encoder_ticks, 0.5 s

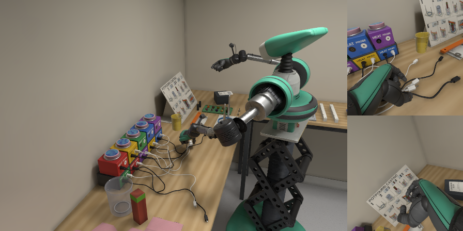R joints 61 78 -48 120 59 -49 115, 552 -243 361, 51 72 -47, 76 -63 -16, 16, tips 17 25 107, 17 69 108, 7 44 74, -10 40 66, -21 39 60. L joints 46 73 -74 112 47 -25 69, 460 219 38, 3 -47 -88, -100 -6 0, 21, tips 15 -22 125, 15 -72 126, 6 -44 74, -10 -40 66, -22 -40 60. Torso joints 346. Base. Camera -290 1421 895, 53 -73 -43, -82 -57 -4
2739,2931,1507,3408,2714,1491,3362,16,17,25,107,17,69,108,7,44,74,-10,40,66,-21,39,60,2572,2884,1204,3317,2579,1759,2830,21,15,-22,125,15,-72,126,6,-44,74,-10,-40,66,-22,-40,60,346,0,0,2048

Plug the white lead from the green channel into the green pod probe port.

2739,2930,1507,3408,2714,1491,3361,16,17,25,107,17,69,108,7,44,74,-10,40,66,-21,39,60,2556,2866,1205,3300,2553,1767,2844,10,15,-30,125,15,-66,126,6,-44,75,-10,-40,66,-21,-40,60,346,0,0,2048
